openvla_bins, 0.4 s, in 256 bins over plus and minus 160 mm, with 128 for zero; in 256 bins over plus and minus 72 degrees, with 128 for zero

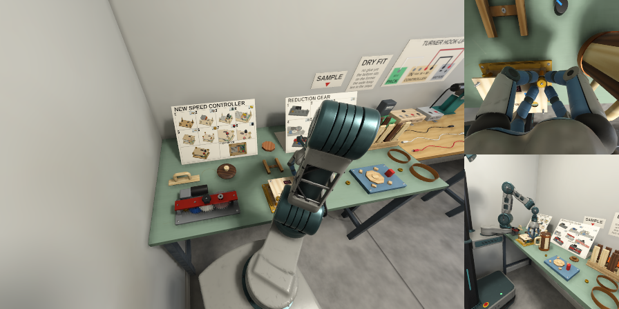R 306 93 777, 0 70 71, 80 43 -42, 24, tips 0 -22 157, 22 0 157, 0 21 157, -21 0 157. Base. Camera 698, 0 -70 -71

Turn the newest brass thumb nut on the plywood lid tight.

128 128 128 128 128 128 1 128 136 125 116 128 123 128 117 123 139 128 124 128 128 128
